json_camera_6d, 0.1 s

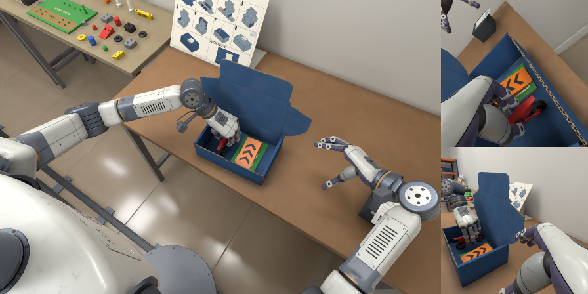R 277 48 694, -59 20 78, -7 -98 19, 96, tips 15 -12 123, 21 104 125, 4 106 125, -12 107 122, -28 104 102. L 19 -21 892, 9 42 90, -87 -41 28, 15, tips 16 -28 125, 21 -58 126, 4 -57 125, -12 -56 122, -27 -54 109. Base. Camera 1588, -5 -50 -86
{"right": {"position": [0.277, 0.048, 0.694], "rotation": [-0.805, -0.058, -0.590, -0.071, -0.979, 0.193], "gripper": 0.096, "thumb": [0.015, -0.012, 0.123], "index": [0.021, 0.104, 0.125], "middle": [0.004, 0.106, 0.125], "ring": [-0.012, 0.107, 0.122], "little": [-0.028, 0.104, 0.102]}, "left": {"position": [0.019, -0.021, 0.892], "rotation": [-0.483, 0.812, -0.327, -0.871, -0.406, 0.278], "gripper": 0.015, "thumb": [0.016, -0.028, 0.125], "index": [0.021, -0.058, 0.126], "middle": [0.004, -0.057, 0.125], "ring": [-0.012, -0.056, 0.122], "little": [-0.027, -0.054, 0.109]}, "base": [0.000, 0.000, 0.000]}

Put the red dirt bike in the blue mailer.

{"right": {"position": [0.278, 0.048, 0.694], "rotation": [-0.805, -0.058, -0.590, -0.071, -0.979, 0.193], "gripper": 0.096, "thumb": [0.015, -0.012, 0.123], "index": [0.021, 0.105, 0.125], "middle": [0.004, 0.106, 0.125], "ring": [-0.012, 0.106, 0.121], "little": [-0.028, 0.104, 0.103]}, "left": {"position": [0.020, -0.021, 0.890], "rotation": [-0.483, 0.812, -0.327, -0.870, -0.406, 0.278], "gripper": 0.021, "thumb": [0.016, -0.024, 0.125], "index": [0.021, -0.062, 0.126], "middle": [0.003, -0.062, 0.125], "ring": [-0.012, -0.060, 0.122], "little": [-0.027, -0.059, 0.109]}, "base": [0.000, 0.000, 0.000]}
